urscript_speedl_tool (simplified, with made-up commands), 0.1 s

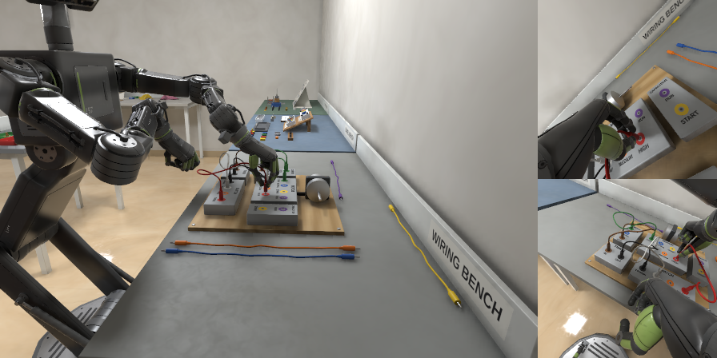R -289 326 1032, -23 92 33, 97 22 6, 14, tips 18 26 106, 17 67 107, 7 43 74, -10 40 66, -21 38 59. L -11 334 926, 7 99 8, -100 6 7, 1, tips 15 -37 123, 24 -55 125, 6 -53 124, -10 -42 56, -22 -42 51. Base. Camera 407, 0 33 94, 100 0 0

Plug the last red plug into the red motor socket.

right: speedl(in_tool([0.000, 0.000, 0.000, 0.00, 0.00, 0.00]), a=5)
right: rq_move(218)
right: set_thumb([0.000, 0.000, 0.000])
right: set_index([0.000, 0.000, 0.000])
right: set_middle([0.000, 0.000, 0.000])
right: set_ring([0.000, 0.000, 0.000])
right: set_little([0.000, 0.000, 0.000])
left: speedl(in_tool([0.000, 0.000, 0.000, 0.00, 0.00, 0.00]), a=5)
left: rq_move(255)
left: set_thumb([0.000, 0.000, 0.000])
left: set_index([0.000, 0.000, 0.000])
left: set_middle([0.000, 0.000, 0.000])
left: set_ring([0.000, 0.000, 0.000])
left: set_little([0.000, 0.000, 0.000])
set_base([0.000, 0.000, 0.00])
